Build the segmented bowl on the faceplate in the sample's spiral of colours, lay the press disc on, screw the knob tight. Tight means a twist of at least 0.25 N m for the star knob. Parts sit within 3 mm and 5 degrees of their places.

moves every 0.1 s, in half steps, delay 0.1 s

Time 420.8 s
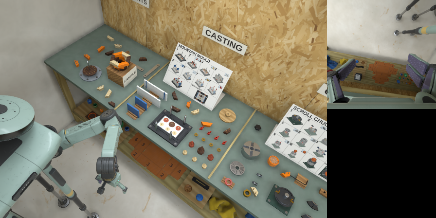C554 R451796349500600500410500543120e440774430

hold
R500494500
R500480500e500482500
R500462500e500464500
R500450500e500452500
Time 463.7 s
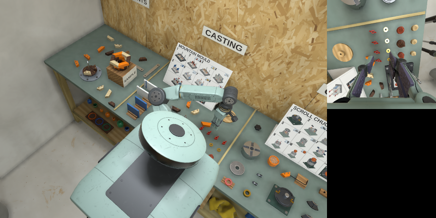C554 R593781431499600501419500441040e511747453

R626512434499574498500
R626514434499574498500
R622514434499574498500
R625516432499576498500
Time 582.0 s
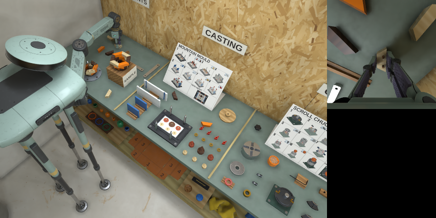C554 R420822644500600500511500599023e372771567

hold
hold
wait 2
R500488500
R500474500
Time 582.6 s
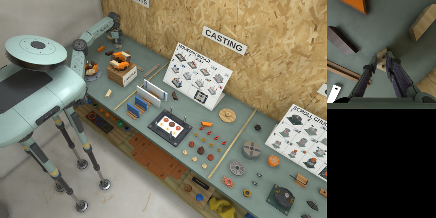C554 R419821644500600499511501599022e373770567

R499448498502502499500
R496432490502506499500
R487434475500514500500
R480456460498522501500
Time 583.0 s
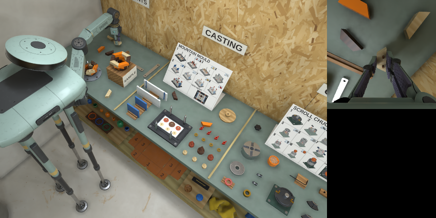C554 R419810641500600500516500599022e371764566

R479490462498522501500
R484514470500518500500
R492524484
R497520495
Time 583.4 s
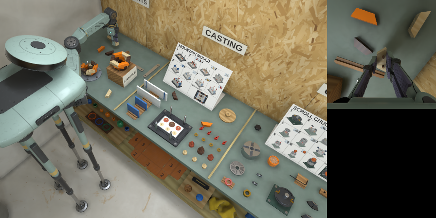C554 R415811635500600501528499596022e361763564

R500512500
hold
R500500500500502500500
hold
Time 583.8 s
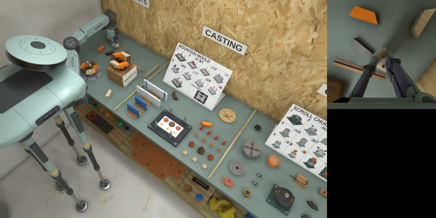C554 R415812635500600500528500596022e361764564

hold
B501501500
B507507500
B517516500
B527524500
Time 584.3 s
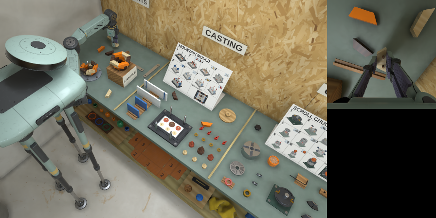C554 R415812637500600501529499596022e360764568

B532528501
B528525501
B518516500
hold
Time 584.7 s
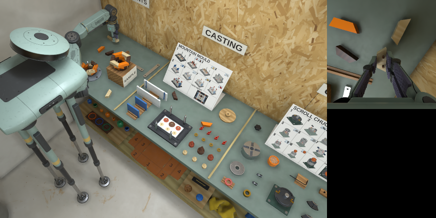C554 R413813654500600500529500596022e360764582

hold
hold
hold
hold
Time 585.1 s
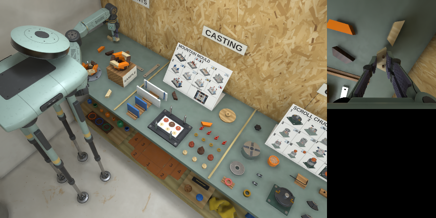C554 R414812654500600500529500596022e360764582

hold
hold
hold
B498498500
B493491500
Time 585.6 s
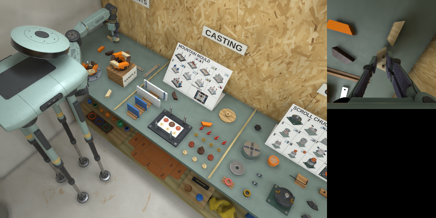C554 R414812653500600500529500596022e360764582

B486481500
B479472500
B475467499
B475468499
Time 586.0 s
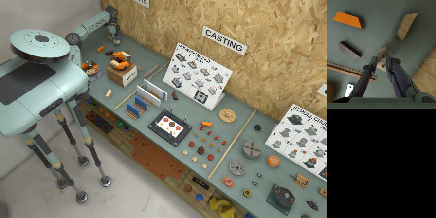C554 R417812641500600500529500596022e363764570

B479473500
B485481500
hold
hold
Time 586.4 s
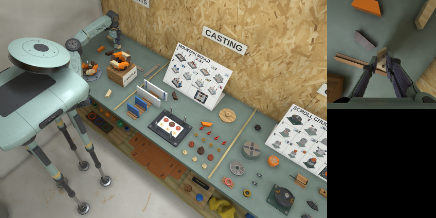C554 R420812630500600501529499596022e366764559

hold
hold
hold
hold
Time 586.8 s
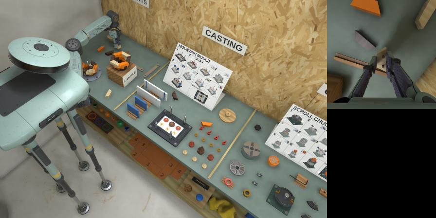C554 R420812631500600500529500596022e366764560

hold
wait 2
R500486500
R498468497
R487444482500494500500
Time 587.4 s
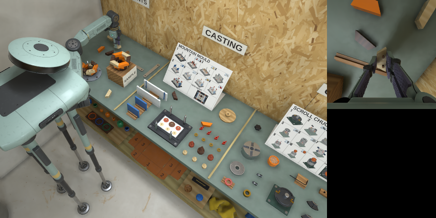C554 R420810631500600500529500596022e366763560

R469428465500486500500
R445426442500478500500
R429434419499472498500
R419450407497466499500
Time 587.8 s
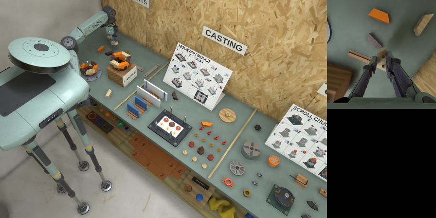C554 R412797623500600501518499598022e353754552

R414458403497464499500
R415468400496464500500e401486427
R411474398497464499500e401506427
R411482398497462499500e404524428
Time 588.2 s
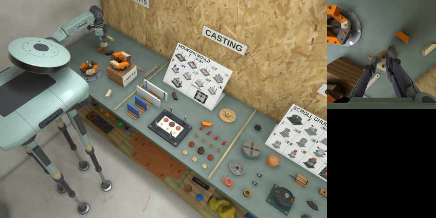C554 R393788600500600502490498600022e331750537

R413490401497464499500e413516420
R420506409496466500500e424510415
R429524419496470500500e436512420
R453542447498480501500
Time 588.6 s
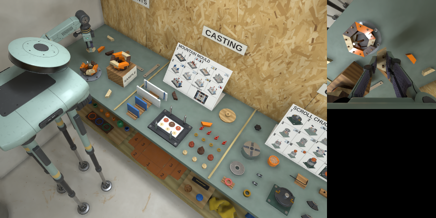C554 R378788583500600501469499595022e315753520

R477548474498490501500
R492550491
R496542498
R500532500
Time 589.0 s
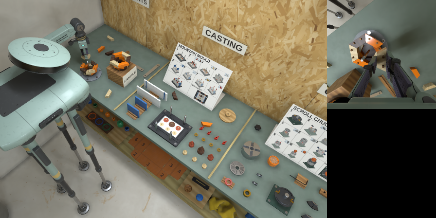C554 R373798578499600500463500593022e311757516

R502522499
R500512500
hold
hold
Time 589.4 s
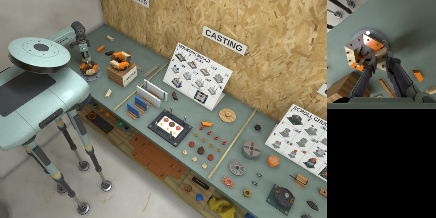C554 R373801578500600500463500593022e310759516

hold
R502510499
R502520499e499496494
R502526496e498490489
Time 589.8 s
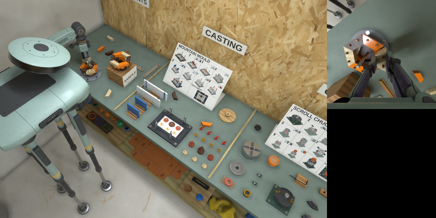C554 R374803578500600500463500593022e310759516

R503524493e499486487
R502520496e497494492
R500518500
R500516500
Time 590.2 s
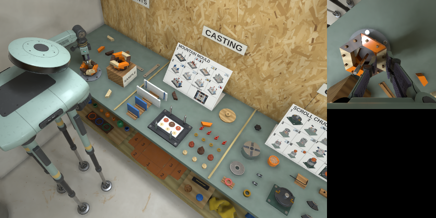C554 R374807577500600500463500593022e310757514

R500516500
hold
hold
R500506500500500500510
R500506500500500500509
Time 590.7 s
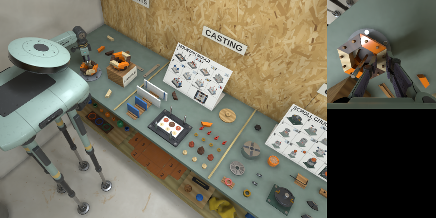C554 R374809577500600500463500593022e310758514

hold
hold
R500498500
hold
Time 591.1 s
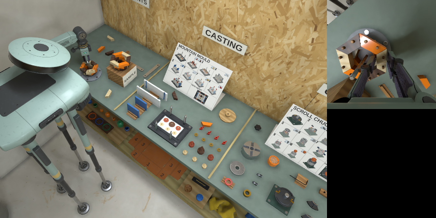C554 R374809577500600500463500593031e310758514

R500488500
R500470500
R500444500
R500416500e513470499
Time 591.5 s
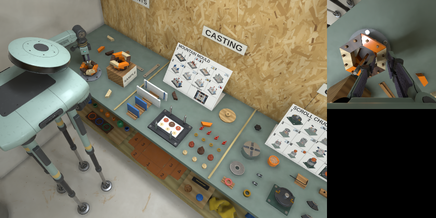C554 R374801577500600500463500593031e311755514

R504404507500498500500e517478513
R512410516e523486530
R530436540500496500509e536494555
R551468572500492500500e554498579
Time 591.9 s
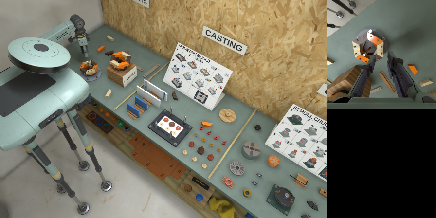C554 R378785583500600501461499592034e316752519

R569496596500490500500e572498594
R577520605500488500500e581502593
R579536609500488500500
R580546610502488499500
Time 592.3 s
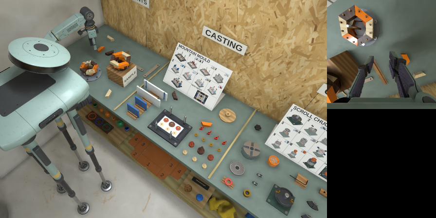C554 R391788601500600499455501589040e332752538

R576560604503490501500
R567574593503490501500
R553582573503492501500
R531576542
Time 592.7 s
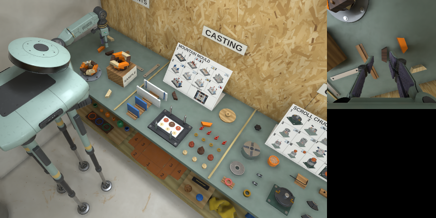C554 R405802620500600499449501586040e348758552

R513564518
R504552507
R501542502
R498530501
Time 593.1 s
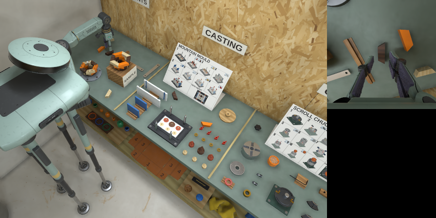C554 R407812622500600500448500586040e349763554

R498520501
hold
R502502499
hold
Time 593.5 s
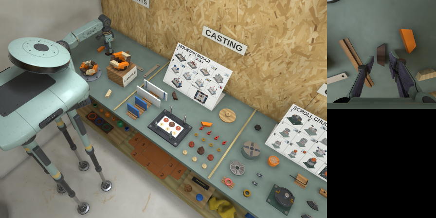C554 R406815622500600500448500586040e348765554

hold
hold
R500510500
R501520497
R501530497
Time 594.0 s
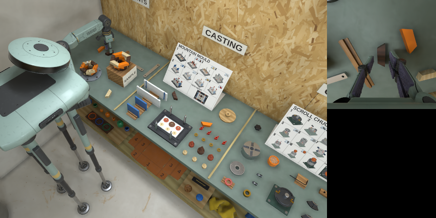C554 R407817622500600500448500586040e348765554

R502532499500498500495
R500528500
R500518500500500500500
hold
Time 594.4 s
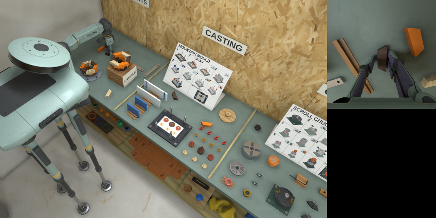C554 R407822622500600500448500585035e347768554

R500502500
R500500500500500500478
hold
hold
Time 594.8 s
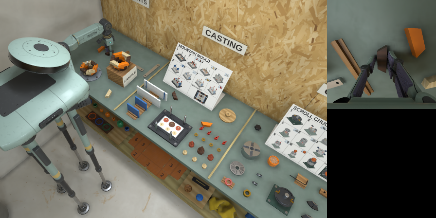C554 R407823622500600500448500585023e347768554

hold
hold
hold
hold
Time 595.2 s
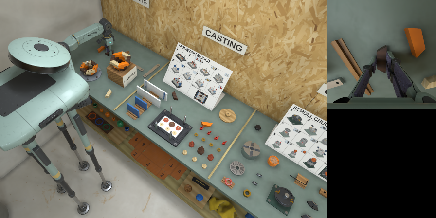C554 R407823622500600500448500585023e347768554

hold
R500486500
R499466498
R495432491500504500500
R486408481500510500500e493462485
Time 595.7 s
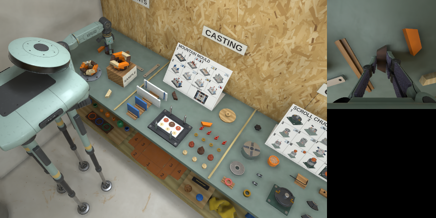C554 R406816621500600500449500586023e347765553

R470396455500522500500e469458470
R455402431500532500500
R444410413498542501500
R438424404498546501500
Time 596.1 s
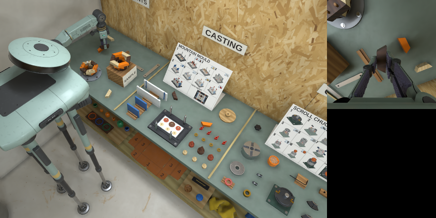C554 R397794606500600501471499596023e337756544

R435434399497548499500
R433442396497550499500e428492429
R437464402497546502500e436508438
R447492418497540502500e443506439
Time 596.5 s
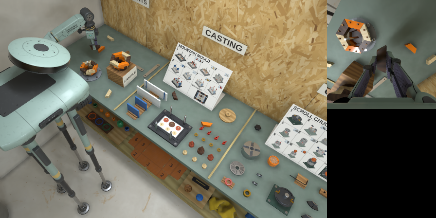C554 R385784588500600502500498600023e322754530

R465524447496528500500e459496445
R479544470497516499500
R493550488
R498544497
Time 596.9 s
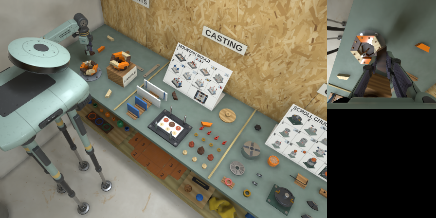C554 R380790581500600500514500599023e316755522

R500534500
R500524500
R500514500
hold
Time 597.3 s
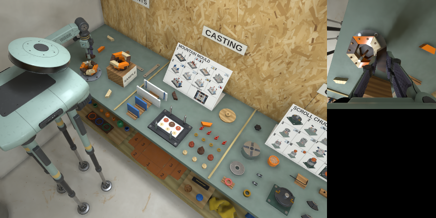C554 R380796581500600500514500599023e315758522

hold
hold
R502510499
R502520499
R501526497
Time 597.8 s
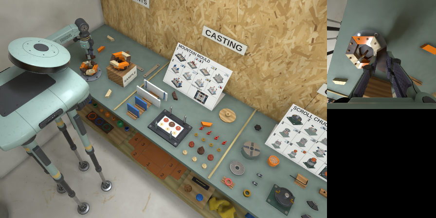C554 R380799580500600500514500599023e314758522

R500524496
R500522496
R499518498
R500516500
